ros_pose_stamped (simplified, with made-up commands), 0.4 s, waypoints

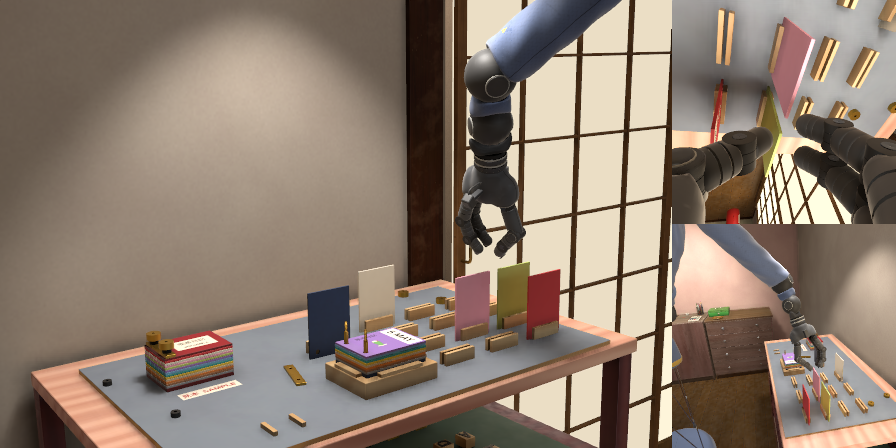R 349 -893 197, -2 -40 -92, 81 -54 22, 18, tips 0 -21 177, 15 19 178, -15 20 178. Base. Camera 377 673 552, 17 -97 -20, -99 -17 -2
pose: {position: {x: 0.3495, y: -0.8928, z: 0.1972}, orientation: {x: 0.871, y: 0.446, z: -0.103, w: 0.176}}
gripper: {position: 0.0182}
thumb: {thumb_x: 0.0000, thumb_y: -0.0211, thumb_z: 0.1765}
index: {index_x: 0.0152, index_y: 0.0194, index_z: 0.1782}
middle: {middle_x: -0.0152, middle_y: 0.0198, middle_z: 0.1780}
base: {forward: 0.0000, left: 0.0000, turn_left: 0.000}

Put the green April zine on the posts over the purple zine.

pose: {position: {x: 0.3281, y: -0.9381, z: 0.1792}, orientation: {x: 0.893, y: 0.379, z: -0.217, w: 0.114}}
gripper: {position: 0.0186}
thumb: {thumb_x: 0.0000, thumb_y: -0.0212, thumb_z: 0.1766}
index: {index_x: 0.0152, index_y: 0.0200, index_z: 0.1775}
middle: {middle_x: -0.0152, middle_y: 0.0199, middle_z: 0.1780}
base: {forward: 0.0000, left: -0.0001, turn_left: 0.000}
